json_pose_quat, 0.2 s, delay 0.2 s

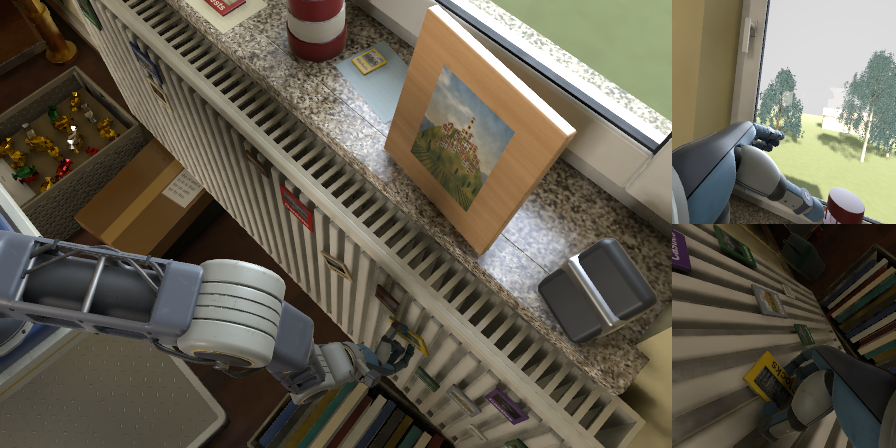R 657 -525 710, 100 0 0, 0 -47 -88, 28, tips 13 11 93, 13 66 94, 5 37 58, -8 34 52. L 648 58 1368, 74 -54 -39, -67 -66 -34, 81, tips 13 10 103, 18 -89 104, 3 -89 105, -11 -90 102. Camera 385 -621 1682, 30 32 -90, 73 -69 0
{"right": {"position": [0.657, -0.525, 0.710], "rotation": [0.364, -0.606, 0.364, -0.606], "gripper": 0.028, "thumb": [0.013, 0.011, 0.093], "index": [0.013, 0.066, 0.094], "middle": [0.005, 0.037, 0.058], "ring": [-0.008, 0.034, 0.052]}, "left": {"position": [0.648, 0.058, 1.368], "rotation": [0.070, 0.730, -0.404, 0.547], "gripper": 0.081, "thumb": [0.013, 0.010, 0.103], "index": [0.018, -0.089, 0.104], "middle": [0.003, -0.089, 0.105], "ring": [-0.011, -0.090, 0.102]}}

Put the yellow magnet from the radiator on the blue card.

{"right": {"position": [0.663, -0.525, 0.711], "rotation": [0.364, -0.606, 0.363, -0.607], "gripper": 0.015, "thumb": [0.013, 0.014, 0.093], "index": [0.013, 0.065, 0.093], "middle": [0.005, 0.037, 0.056], "ring": [-0.008, 0.035, 0.051]}, "left": {"rotation": [0.070, 0.730, -0.403, 0.548]}}
